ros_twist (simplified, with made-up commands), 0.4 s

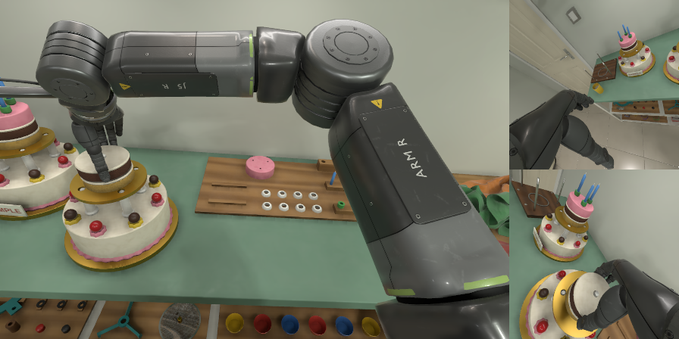R 608 -50 189, 0 1 -100, 100 -5 0, 83, tips 15 -1 125, 21 96 126, 4 97 125, -12 92 122, -28 107 100. L 462 373 356, 0 0 -100, -100 0 0, 96, tips 15 12 123, 21 -106 124, 4 -106 125, -13 -107 122, -28 -104 102. Base. Head -35 30. Camera 141 -50 476, 63 -50 -59, -57 -82 8

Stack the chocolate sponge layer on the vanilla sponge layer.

right_twist: {linear: {x: -0.002, y: 0.000, z: -0.004}, angular: {x: 0.00, y: 0.00, z: 0.00}}
right_gripper: {position: 0.088}
right_thumb: {thumb_x: 0.000, thumb_y: -0.038, thumb_z: -0.003}
right_index: {index_x: 0.001, index_y: 0.025, index_z: -0.003}
right_middle: {middle_x: 0.000, middle_y: 0.019, middle_z: 0.000}
right_ring: {ring_x: 0.001, ring_y: 0.013, ring_z: -0.001}
right_little: {little_x: 0.000, little_y: 0.006, little_z: -0.004}
left_twist: {linear: {x: 0.000, y: 0.000, z: 0.000}, angular: {x: 0.00, y: 0.00, z: 0.00}}
left_gripper: {position: 0.096}
left_thumb: {thumb_x: 0.000, thumb_y: 0.000, thumb_z: 0.000}
left_index: {index_x: 0.000, index_y: 0.000, index_z: 0.000}
left_middle: {middle_x: 0.000, middle_y: 0.000, middle_z: 0.000}
left_ring: {ring_x: 0.000, ring_y: 0.000, ring_z: 0.000}
left_little: {little_x: 0.000, little_y: 0.000, little_z: 0.000}
cmd_vel: {linear: {x: 0.000, y: 0.000}, angular: {z: 0.000}}
head: {pan: 0.00, tilt: 0.00}
